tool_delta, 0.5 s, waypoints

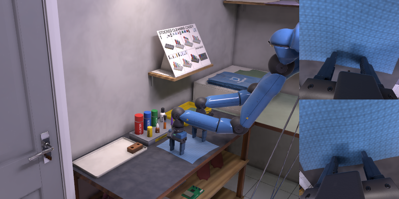R 300 920 1748, 0 100 0, -71 0 70, 60. L 156 921 1596, 0 100 0, 72 0 -70, 60. Base. Camera 938, 0 36 93, 100 0 0

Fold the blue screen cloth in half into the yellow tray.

R500501507500500500500 L499499507500500500500 B500500500
